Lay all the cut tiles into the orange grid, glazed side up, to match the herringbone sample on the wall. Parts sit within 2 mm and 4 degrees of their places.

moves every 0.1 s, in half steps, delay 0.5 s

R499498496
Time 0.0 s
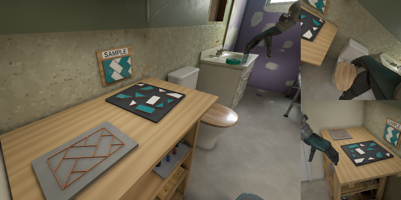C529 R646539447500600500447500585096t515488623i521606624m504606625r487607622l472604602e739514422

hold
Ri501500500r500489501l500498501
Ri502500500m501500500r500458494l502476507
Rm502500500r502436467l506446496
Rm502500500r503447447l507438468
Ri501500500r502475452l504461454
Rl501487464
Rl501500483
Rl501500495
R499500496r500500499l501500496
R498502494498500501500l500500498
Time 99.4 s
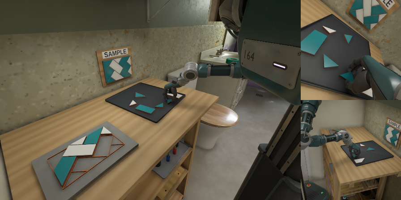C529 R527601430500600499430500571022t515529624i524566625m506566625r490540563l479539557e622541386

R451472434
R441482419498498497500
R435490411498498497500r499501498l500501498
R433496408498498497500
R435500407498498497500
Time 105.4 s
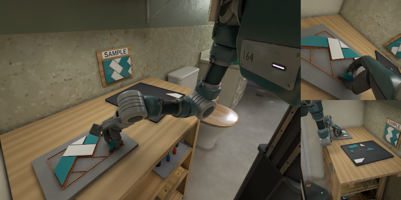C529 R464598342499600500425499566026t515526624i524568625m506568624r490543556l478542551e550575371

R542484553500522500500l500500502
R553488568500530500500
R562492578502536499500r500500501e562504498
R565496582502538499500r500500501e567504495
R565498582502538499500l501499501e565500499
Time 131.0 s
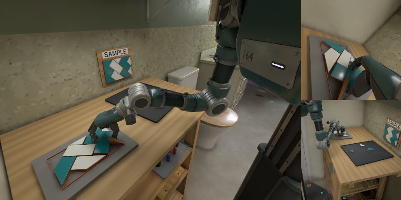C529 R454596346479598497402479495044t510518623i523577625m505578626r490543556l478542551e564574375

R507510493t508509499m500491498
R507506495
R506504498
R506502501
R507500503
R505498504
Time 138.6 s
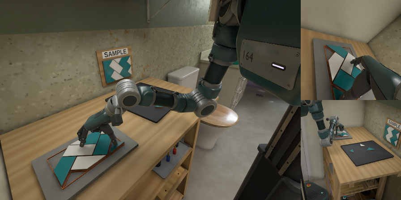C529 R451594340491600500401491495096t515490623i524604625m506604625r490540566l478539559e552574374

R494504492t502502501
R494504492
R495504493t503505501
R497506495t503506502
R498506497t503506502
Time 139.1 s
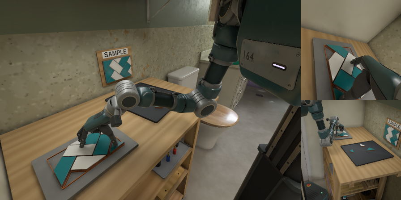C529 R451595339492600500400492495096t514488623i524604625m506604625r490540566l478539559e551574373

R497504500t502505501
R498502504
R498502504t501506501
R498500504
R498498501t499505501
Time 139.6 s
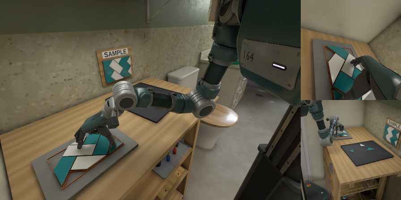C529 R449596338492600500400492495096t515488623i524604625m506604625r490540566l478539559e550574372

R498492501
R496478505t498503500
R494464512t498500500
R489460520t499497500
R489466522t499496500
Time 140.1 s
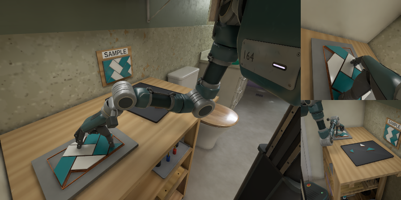C529 R448596339492600500400492495096t517490623i524604625m506604625r490540566l478539559e549574373

R491478516t500497500
hold
hold
hold
R516500513499506498500t500502501i500496501m500497500
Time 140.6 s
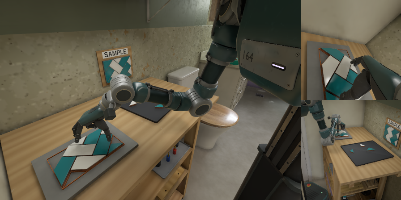C529 R447590342491600500401491495096t515492624i524604625m506604625r490540566l478539559e546573374

R531500530499512498500t500508501i500491501m500492500
R550500550500518497500t500511501i500487500m500488500
R564500563502524499500t500512500i500489499m500488500
R573500573500528497500t500510499i500490499m500488500
R577502575500530497500t500510500i500489500m500488500
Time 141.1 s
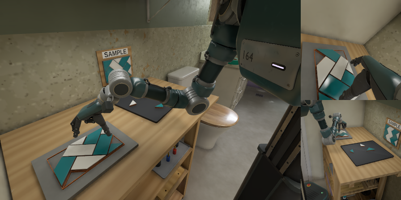C529 R445587344491600500401491495096t515489624i524604625m506604625r490540566l478539559e545573376

R577502578500532497500t500512500i500487500m500488500
R577502578500532497500t500513500i500489500m500488500
R577500578502530496500t500510500i500495500m500495500
R577500578501530494500t500503500i500497500m500496500
R577500578499530496500t500502500
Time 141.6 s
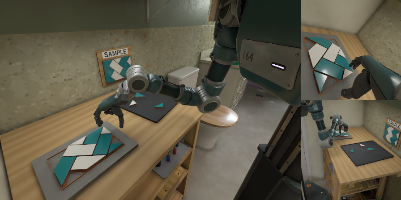C529 R460587360493600500401493515067t515505624i524587625m506588625r490540566l478539559e558573379

R577502578500532497500i500498500m500497500
R577502578500532497500i500499500m501499500
R576502577500530497500t500503500i500499500m500498500
R576500577499530498500t500501500i500501500m500501500e565470496
R576502577499530498500e560470495
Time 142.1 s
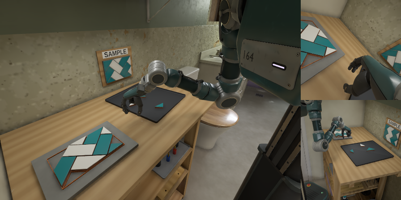C529 R480588381497600501409496542042t515518624i524575625m506575625r490540566l478539559e579570382

R569508571499528498500i500501500e549474490
R560514561500524497500e539480485
R544520545500518497500e529486485
R531526530500514497500e518490487
R516518516e509496491
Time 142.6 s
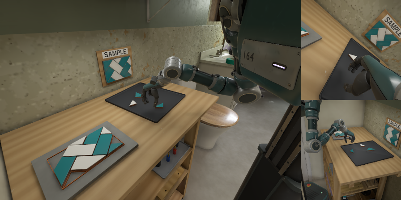C529 R500588402498600500424499565038t515520624i524574625m506574625r490540566l478539559e598563381

hold
R499500498
hold
hold
hold
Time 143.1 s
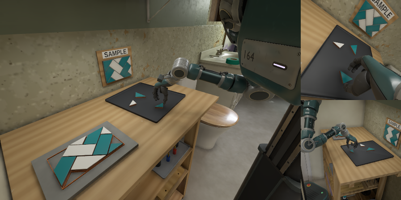C529 R512593415500600500437501577039t515520624i524575625m506574625r490540566l478539559e608559377

R496500498
hold
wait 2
R500516500498500501500
R502530499500500503500
R502534499
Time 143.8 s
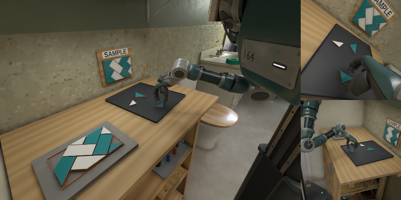C529 R512593415501600500437500577039t515520624i524575625m506574625r490540566l478539559e608559377

R500528497
R498518497
R499510498
R499504498
hold
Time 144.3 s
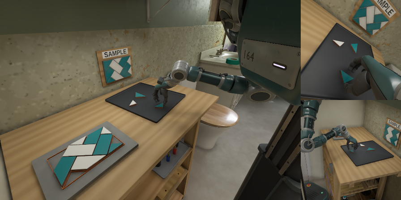C529 R512597415500600499437500577039t515520624i524575625m506574625r490540566l478539559e608559376

hold
hold
Rt500505500i500496500m500495500
R500502500
Rt500505500i500496500m500495500
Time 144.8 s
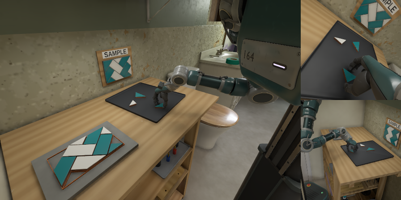C529 R512601415499600500437500577039t515520624i524575625m506574625r490540566l478539559e608559374

Rt500504500i500496500m500495500
Rt500499500i500496500m501500500
Ri500496500
R500500497t500505499i500499500m500498499
R500498497t501511498i500499500m499495499r500500498l501500498
R500492497t501515497i499497499m499493498r500500497
R499486498t501512497m500494498l501500497
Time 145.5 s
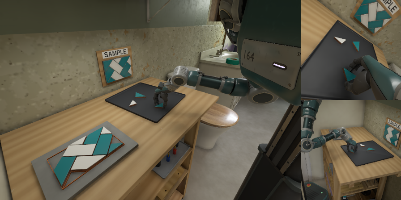C529 R512601415499600500437500577031t515524625i524570625m506570626r490540566l478539559e608559374

R498476497i499494499m500493498r500500497
R497468495t500509498i500495499r500500497l500500498
R493460490500492500500t500507499i500496499m500494499l500500498
R486458483499484498500t500508499r500500497l500500498
R479464473499476498500m500495498l500501498
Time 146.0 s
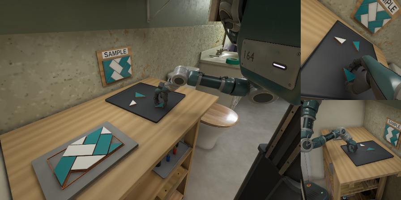C529 R512601415499600500437500577029t516525624i524569626m506569626r490540564l479539558e609559374

R472472463499468498500r500501497l500501498e497484548
R469482456499462498500e495480552
R468492454499460498500
R468498454499460498500t500509498r499501499l500501499
R466500455499460498500
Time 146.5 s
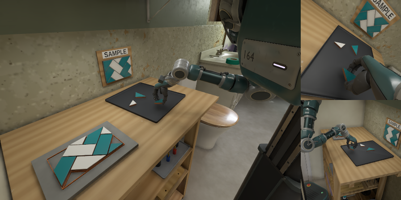C529 R511593414500600499433500574029t515524625i524568625m506568626r490540560l479539554e608558378

R466500455499460498500
R466498455499460498500t500510498r500501499
R468498454499460498500t500509498l500500499
R468500454500460497500t500510498r500501499
R468500454500460497500r500501499
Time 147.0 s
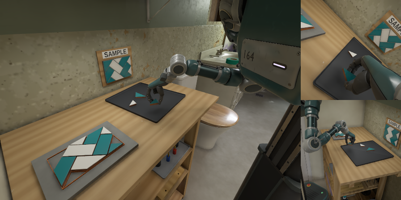C529 R504589403502600499412502548029t515525625i524568625m507569625r490541558l478541552e606554389

R468498454500458497500
R468498454499458498500
R467500452499460498500
R467500452499460498500t501511497i499496499
R468498454500460497500t501512497m500494498
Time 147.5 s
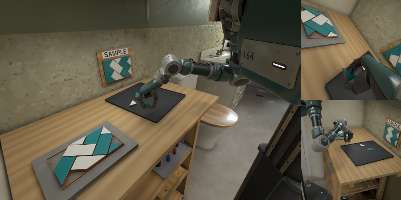C529 R495589392504600500401504514029t515525625i524568625m507569625r490542556l478541551e598552402

R468498454502460499500i499495499m500493498
R470498453502460499500
R470500453500460500500t501510498i500496499m499494498
R470498453499460498500t501511497i500495499m499493498
R470498453500460497500t501512497
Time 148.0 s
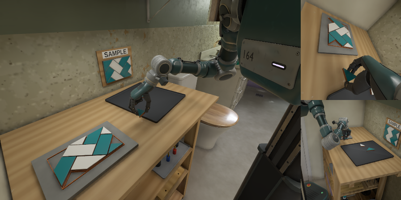C529 R487589380506600502403506477028t515525625i524569625m507569625r490543556l478541551e584550413

R470498453502460499500i499495499
R471500455502460499500t501510498i499496499m500494498
R471498455500460500500t500508498m500495498
R472498453500460500500e438516478
R471498452501460502500t500510498m500494498e439516472
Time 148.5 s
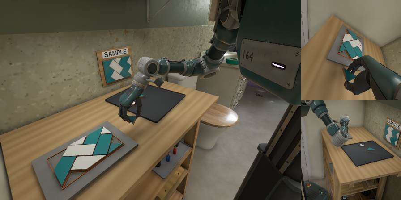C529 R479589369506600506418509444028t515525624i524569625m506569625r490543556l478541551e567549418

R471498452503460500500t501512497
R471498455503460500500t501511498
R472500453502460499500
R472498453503460500500t501512497i500495499
R471498455501460502500
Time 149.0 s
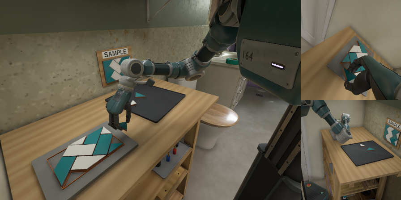C529 R471589358505599510443511418029t515525624i523568625m506569625r490543556l478541551e549552415

R471498455501460502500
R472500453501460502500i499495499m500493498
R472498453501460502500
R472498453503460500500
R472498453503460500500
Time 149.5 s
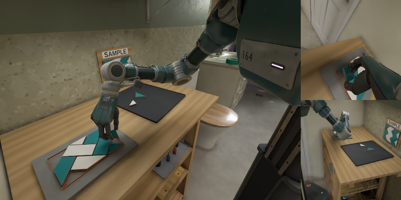C529 R462589346500599513476513404028t515525624i523568625m506569625r490543556l478541551e532554406

R472498453501460502500
R472498456501460502500
R472498456501460502500
R472500453502460503500t500510498i500496499m500494498
R472500453501460504500t500509499m500495499
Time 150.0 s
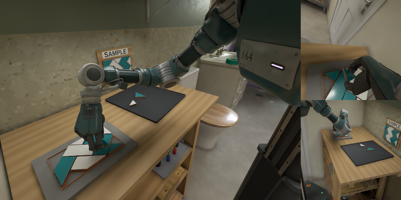C529 R454589335495599514512515402028t515525624i523569625m507569625r490543556l478541551e516552396

R473500455501460502500t500508499
R475502461501464502500i499497500
R480508465501470502500
R486514473500478503500
R489516481500484503500
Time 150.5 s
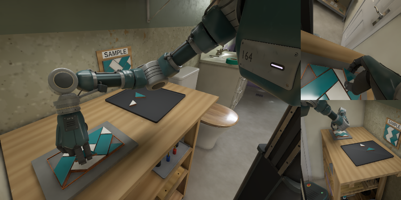C529 R446589323488599513546517413028t515525624i524569625m507569625r490543556l478541551e502548383

R496512491501490502500
hold
hold
hold
hold
